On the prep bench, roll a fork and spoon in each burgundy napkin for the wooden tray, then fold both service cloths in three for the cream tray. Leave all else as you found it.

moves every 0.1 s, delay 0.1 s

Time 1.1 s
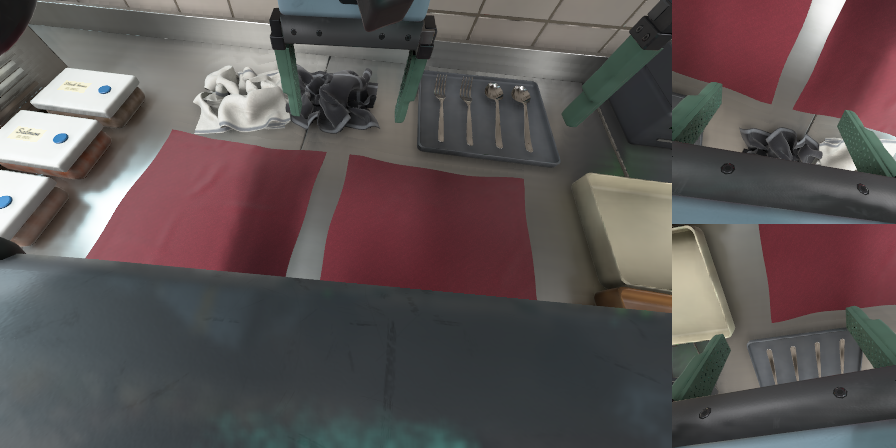C564 R578546302501600500400501510110e621483238 L505552312500600500400500509110e431517307 E505564

hold
E490498
E466492
E433484
E401476
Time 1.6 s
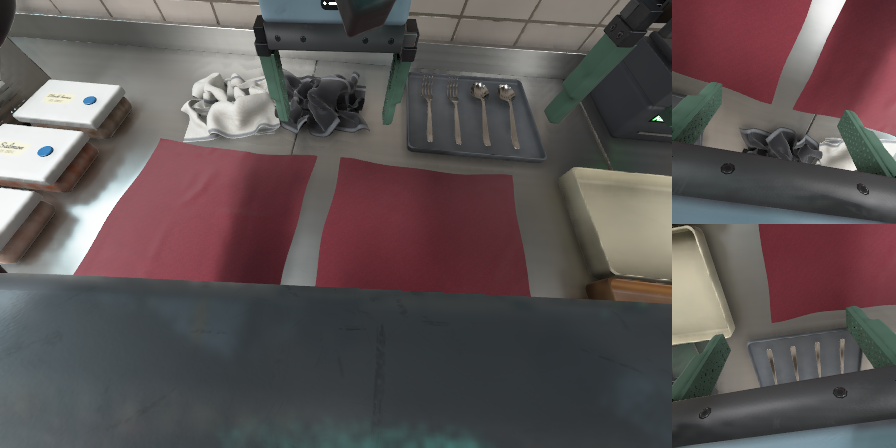C563 R572546307501600500400501502110e621483248 L499553311500600500400500501110e425517301 E501563

E378471
E370469
E377470
E400476
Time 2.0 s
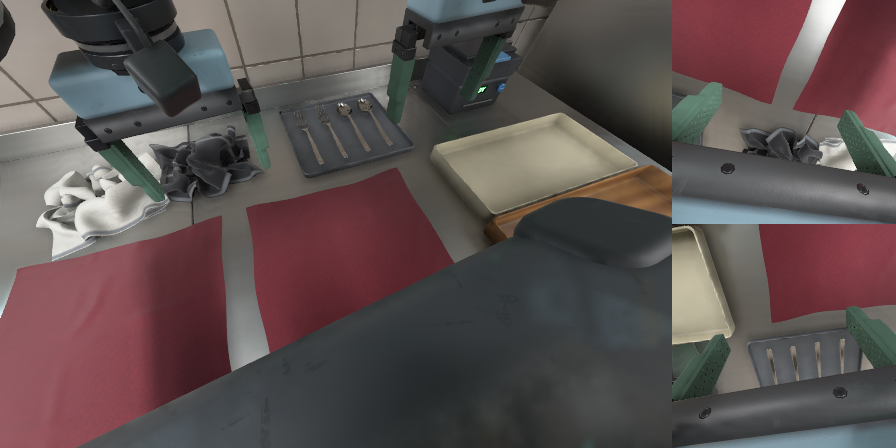C556 R527548331501600500412501452110e599485303 L462555298500600500413500451110e402519253 E471556

E435484
hold
hold
hold
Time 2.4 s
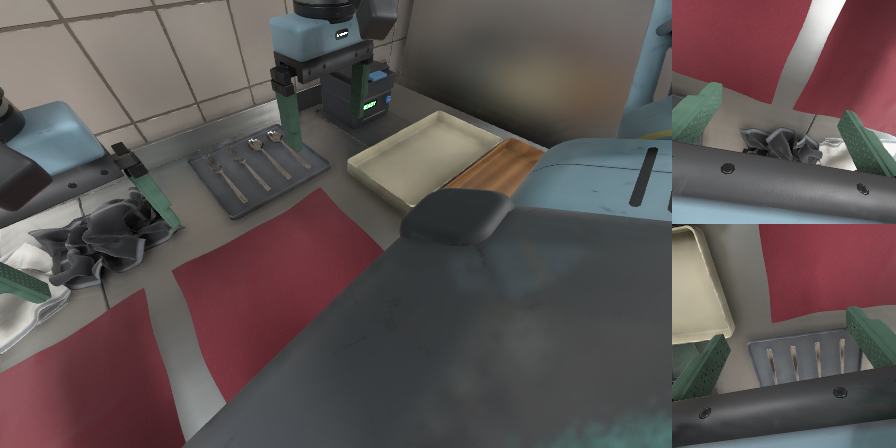C552 R498550333501600500429501429110e575487326 L445556283500600500430500429110e400520223 E455552

hold
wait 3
E509500
E530499
E561498
